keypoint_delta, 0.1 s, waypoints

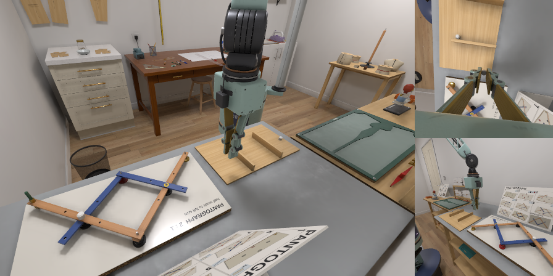R 91 390 487, 1 100 1, 52 0 -85, 14. Base. Camera 512, 2 58 81, 100 -3 0

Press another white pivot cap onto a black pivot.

R448499446505499487489499511 B500500500
